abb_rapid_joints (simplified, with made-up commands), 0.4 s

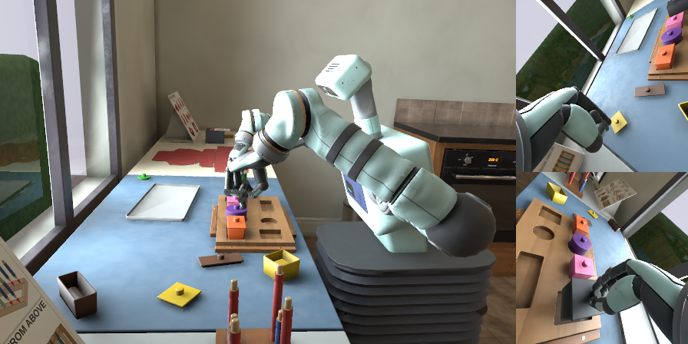R joints 69 86 -32 129 116 -72 31, 472 -179 897, -2 5 -100, 61 79 3, 10, tips 12 28 104, 20 51 105, 5 50 105. L joints 24 97 28 112 135 -95 33, 476 353 1001, 0 0 -100, -87 49 0, 0, tips 18 -37 68, 14 -41 105, 5 -37 63. Torso joints 104. Base. Camera 512 1026 1247, -8 -96 -26, -100 7 5
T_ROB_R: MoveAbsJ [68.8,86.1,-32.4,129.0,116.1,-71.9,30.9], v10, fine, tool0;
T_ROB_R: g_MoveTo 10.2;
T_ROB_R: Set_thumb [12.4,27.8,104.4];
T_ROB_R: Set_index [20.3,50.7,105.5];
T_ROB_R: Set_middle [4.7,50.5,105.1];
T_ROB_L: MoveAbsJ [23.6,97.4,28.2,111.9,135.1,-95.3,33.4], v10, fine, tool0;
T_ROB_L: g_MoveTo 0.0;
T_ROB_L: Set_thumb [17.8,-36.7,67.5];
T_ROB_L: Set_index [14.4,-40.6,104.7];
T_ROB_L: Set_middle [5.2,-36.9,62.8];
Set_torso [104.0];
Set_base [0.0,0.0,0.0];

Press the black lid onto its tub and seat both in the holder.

T_ROB_R: MoveAbsJ [68.8,86.1,-32.4,129.0,116.1,-71.8,30.8], v10, fine, tool0;
T_ROB_R: g_MoveTo 0.0;
T_ROB_R: Set_thumb [12.8,30.6,103.7];
T_ROB_R: Set_index [19.9,48.6,104.8];
T_ROB_R: Set_middle [4.7,49.9,104.9];
T_ROB_L: Set_thumb [17.8,-36.8,67.6];
T_ROB_L: Set_index [13.3,-41.3,104.8];
T_ROB_L: Set_middle [5.2,-36.9,62.7];
